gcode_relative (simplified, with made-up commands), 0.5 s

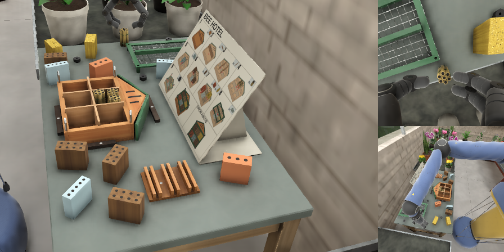R 795 42 82, 0 0 -100, -86 51 0, 46, tips 0 -35 159, 15 33 161, -15 33 160. Base. Camera 281 -1409 754, 40 69 -60, 89 -45 7

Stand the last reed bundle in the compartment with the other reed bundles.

G91 G1 X-4.9 Y3.5 Z-9.4 A0.0 B0.0 C0.0 S46.4
